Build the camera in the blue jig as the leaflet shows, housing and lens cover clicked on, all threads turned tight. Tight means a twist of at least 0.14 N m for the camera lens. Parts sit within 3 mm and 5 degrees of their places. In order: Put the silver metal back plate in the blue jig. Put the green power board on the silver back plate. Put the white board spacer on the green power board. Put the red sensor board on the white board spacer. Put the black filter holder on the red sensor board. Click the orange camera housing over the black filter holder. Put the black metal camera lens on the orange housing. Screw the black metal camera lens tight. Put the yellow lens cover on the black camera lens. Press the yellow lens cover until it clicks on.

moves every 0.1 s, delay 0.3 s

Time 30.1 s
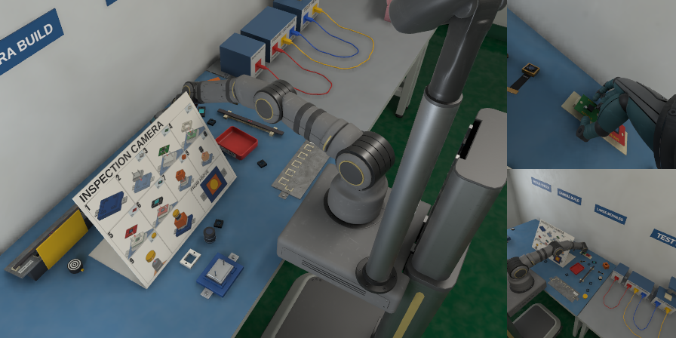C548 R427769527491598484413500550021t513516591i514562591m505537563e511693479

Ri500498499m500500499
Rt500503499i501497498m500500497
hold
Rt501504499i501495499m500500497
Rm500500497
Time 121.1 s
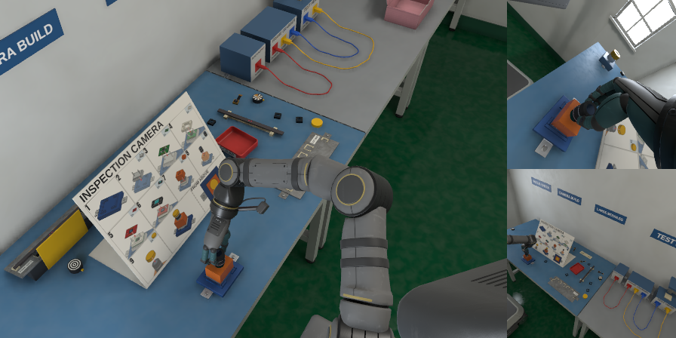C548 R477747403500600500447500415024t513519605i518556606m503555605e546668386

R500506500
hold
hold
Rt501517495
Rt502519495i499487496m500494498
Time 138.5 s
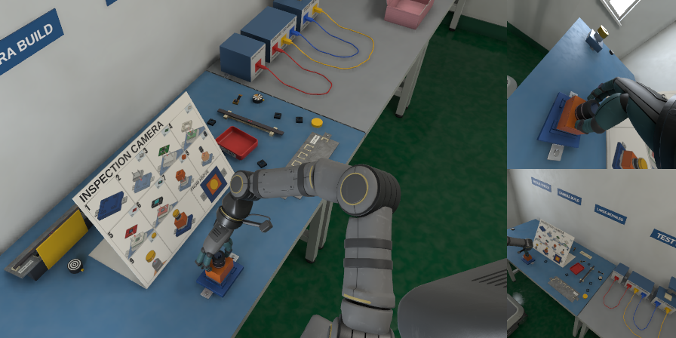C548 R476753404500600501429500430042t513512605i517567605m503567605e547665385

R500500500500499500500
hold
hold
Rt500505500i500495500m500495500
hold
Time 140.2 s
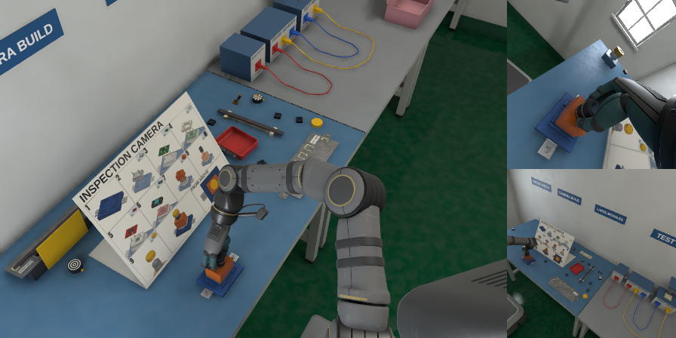C548 R477753403500600500447500415027t513515605i517556605m503554606e543669387

R499499500500531500500t501514497m500495498
R499499500500548500500i499492498
R499500500500562500500
R499500500500570500500
R500500500500574500500
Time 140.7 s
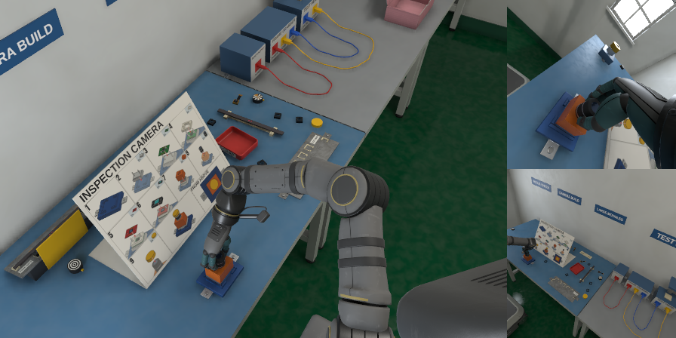C548 R477753404500600500437500422024t513518604i518555605m504555605e545667386

R500500501500575500500t502517496i499491497
R500501501501576500500t503519495i499490497m500494498
R500501502501576500500t503521494i499488496m500493497
R501501502501576500500e448469463
R500500502501576501500t504521494
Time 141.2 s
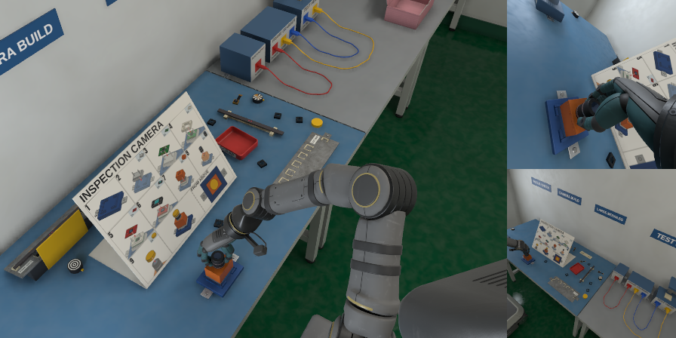C548 R476753403501600499400501498025t512518604i518555605m503555605e551653376

R500499502501576501500
R501499502501575500500e455499487
R501500501501575499500
R502501499500575499500
R501501498499576499500
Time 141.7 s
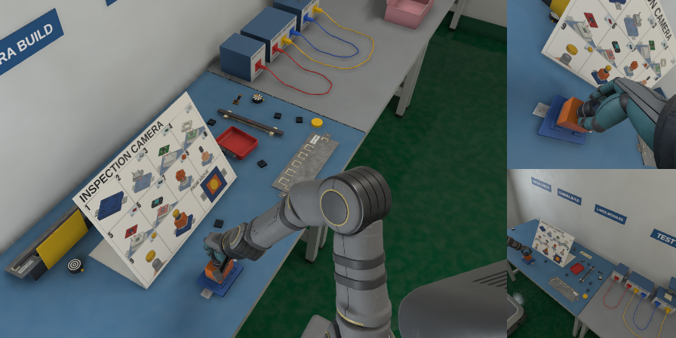C548 R476753404499600499444500583024t511518604i517555605m503554605e534643363

R500501498499576499500
R500501498499576499500
R499501498499575499500
R499501498499575500500
R499501498500575500500
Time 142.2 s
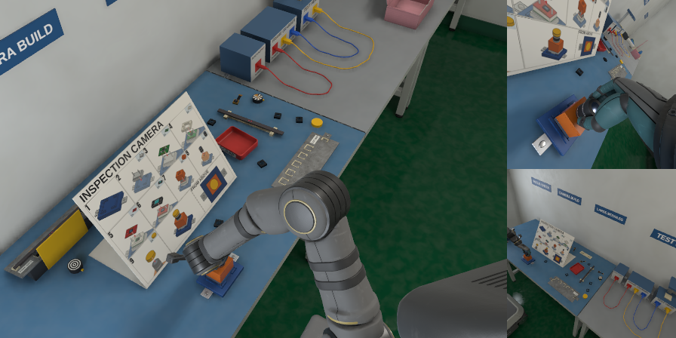C548 R477753405499600501538500592024t513518604i517555605m503554605e520648365

R499501498500575500500
R498501498500575500500
R498500499499570500500
R498501499499559500500e506527520
R499501500499544500500
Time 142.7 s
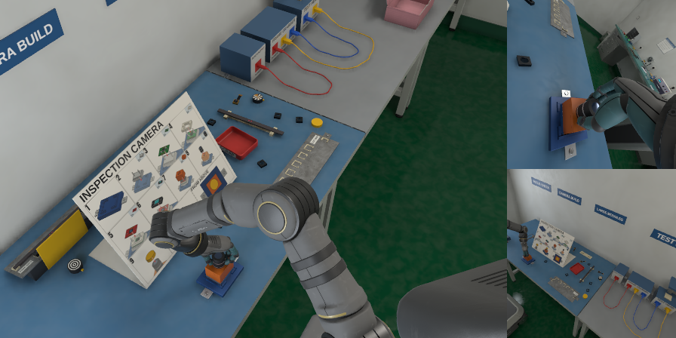C548 R478753404500600501598500518024t513519604i517555605m503554605e511660373

R499500500500527500500e510513513
hold
hold
hold
hold
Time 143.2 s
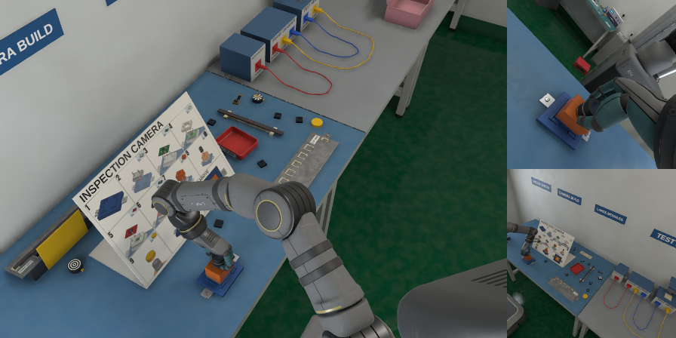C548 R478753404501600500585499447024t513519604i517556605m503554605e512670379

hold
Rt501511498i500493498m501496499
Rt500501500i500499500m500499500
Rt500499500i500501500m500501500
Rt500499500i500501500m500502500
Rt500498500i500502500m500502500
Rt500497500i500502500m500502500
Rt500493500i500508500m500509500
Rt499496500
hold
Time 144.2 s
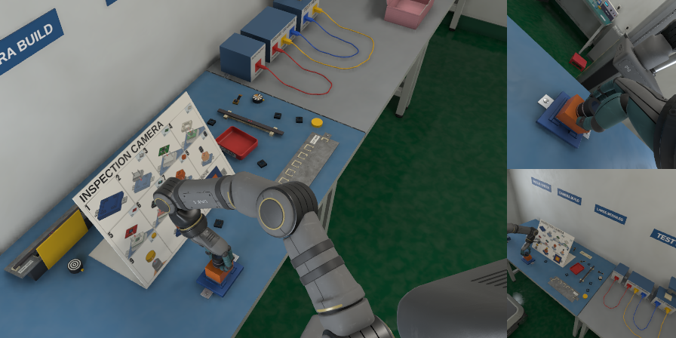C548 R477753404500600500582500443029t514517604i517559605m503557605e513670380

hold
R500500500500495500500
R500500501500485500500
R500500501500469500500
R500500501500452500500
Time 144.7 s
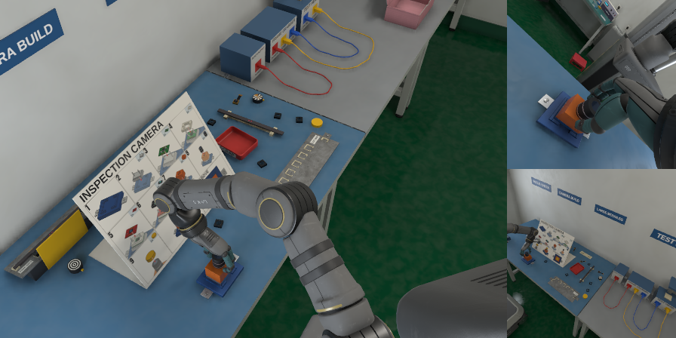C548 R477753404500600500582500443042t513512604i517566605m503566605e513670380

R500499500500438500500
R499499501500430500500
R499499501500426499500
R498499501500425499500
R499499500500424499500
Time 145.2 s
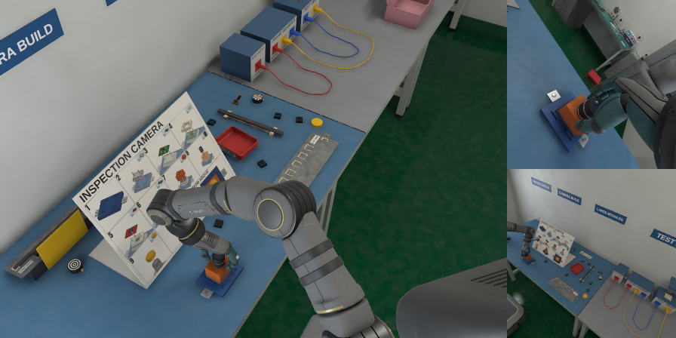C548 R477754404500600500598500481042t513512604i517567605m503566605e512667378

R499499500500424499500
R499499499500424499500
R499499499500425499500
R499499498500425500500e533472480
R499499498500425500500
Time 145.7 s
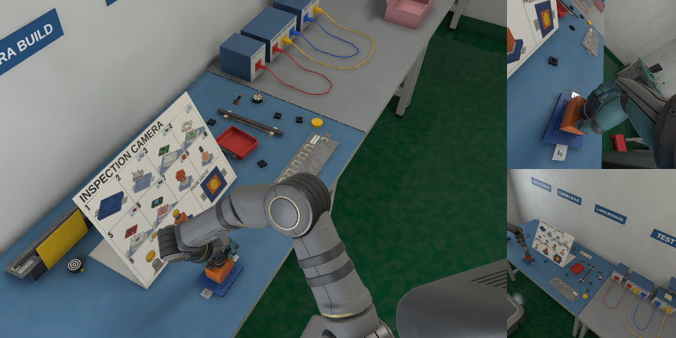C548 R477753405500600500570500571042t513512604i517567605m503566605e517654371

R499499497499425500500
R500500496499425499500e538491498
R501501496499425499500e546502512
R502501497499424499500
R503500498500424499500
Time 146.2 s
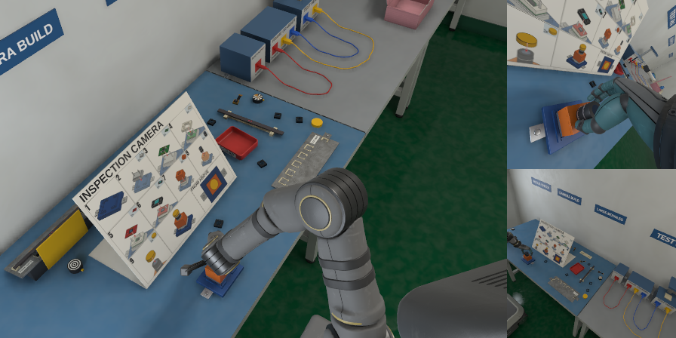C548 R476753405499600501479499598042t513512604i517567605m503566605e529644363

R503499500500425500500
R503499502500425501500e537537535
R502499503500426501500
R501499503500425501500
R501499502500425500500
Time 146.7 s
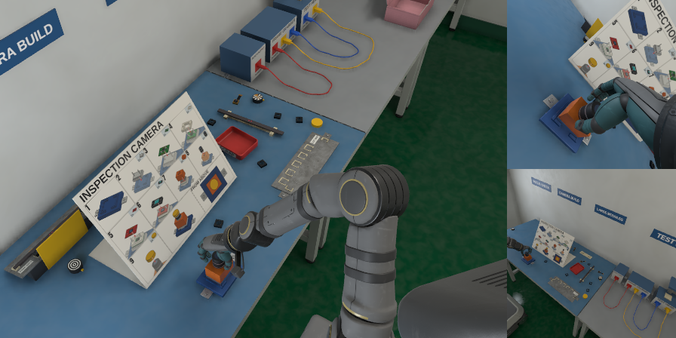C548 R476753403501600500407501536042t513512604i517567605m503566605e546648371

R502499501499430500500
R503500501499440499500
R502500500499456499500
R501500500499473499500
hold
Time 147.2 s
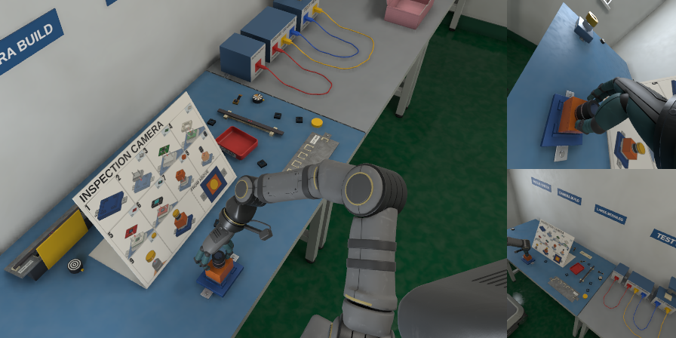C548 R476753403500600501418500442042t513512604i517567605m503566605e549662383

hold
R500500499500499500500
hold
hold
hold
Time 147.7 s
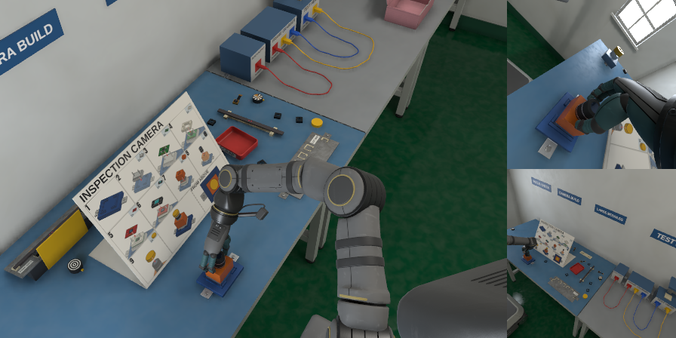C548 R477753404500600500447500415042t513512604i517567605m503566605e543668387

Rt500506500i500495500m501495500
hold
Ri500495500m500495500
Rt500501500i500495500m500495500
Rt500499500i500495500m500495500
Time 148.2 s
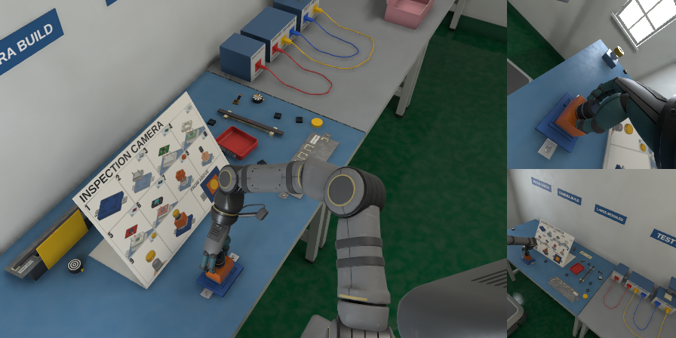C548 R477753403500600500447500415037t513514604i517564605m503564605e543668387

Ri500495500m500495500
Ri500495500m500495500
Ri500495500m500495500
Ri501500500m500495500
Rt500508499i500496499m500499499
